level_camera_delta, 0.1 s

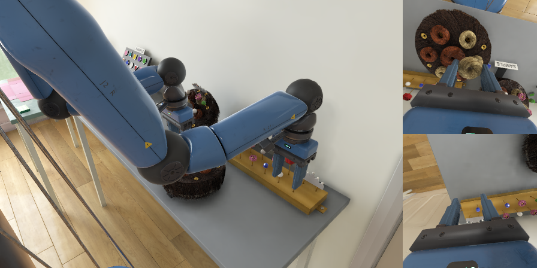R 208 473 523, -1 100 0, -64 0 77, 49. L -73 472 697, 5 100 5, -64 -1 77, 52. Camera 620, -1 54 84, 100 2 0

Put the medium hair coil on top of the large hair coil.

R502500499500500499500 L528504473499500499493
